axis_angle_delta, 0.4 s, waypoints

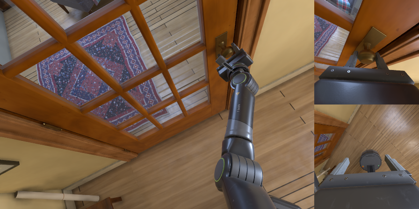R 584 40 1137, 0 0 -100, 0 -100 0, 110. L 695 471 956, 78 45 -44, 63 -63 46, 52. Camera 236 379 1723, 22 34 -92, 34 -91 -25

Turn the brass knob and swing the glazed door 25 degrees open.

right position: 0.0 0.0 0.0; rotation: 0.57 -0.79 0.24 0.1
left position: -0.1 0.3 -0.2; rotation: 0.71 0.71 0.02 26.0; gripper: 3.7
